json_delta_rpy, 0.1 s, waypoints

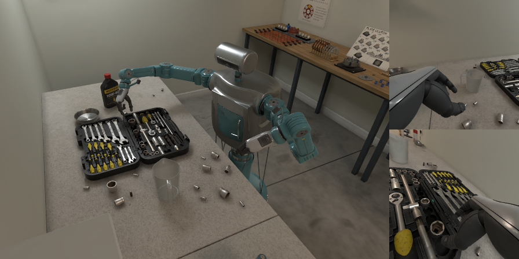R 576 -435 943, -12 30 -95, 96 27 -3, 29, tips 15 17 124, 15 77 125, 7 44 74. L 519 394 1143, -6 -61 -79, -100 9 0, 17, tips 15 -24 124, 15 -70 126, 7 -43 74. Base. Camera 1190 894 1807, -53 -62 -57, -76 65 1

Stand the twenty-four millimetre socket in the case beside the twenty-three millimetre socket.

{"right": {"position": {"x": -10.7, "y": -41.9, "z": -0.6}, "rotation": {"roll": -7.2, "pitch": -2.6, "yaw": -4.3}, "thumb": {"thumb_x": 0.1, "thumb_y": -0.8, "thumb_z": 0.0}, "index": {"index_x": -0.6, "index_y": -0.2, "index_z": 0.0}, "middle": {"middle_x": -0.1, "middle_y": -0.3, "middle_z": -0.6}}, "left": {"position": {"x": 1.3, "y": 0.0, "z": -0.8}, "rotation": {"roll": 0.3, "pitch": 0.1, "yaw": -0.1}, "grip": 0.17, "thumb": {"thumb_x": 0.1, "thumb_y": -0.4, "thumb_z": 0.0}, "index": {"index_x": 0.0, "index_y": 0.7, "index_z": -0.1}, "middle": {"middle_x": 0.0, "middle_y": -0.1, "middle_z": 0.2}}, "base": {"forward": 0.1, "left": 0.3, "turn_left": 0.0}}
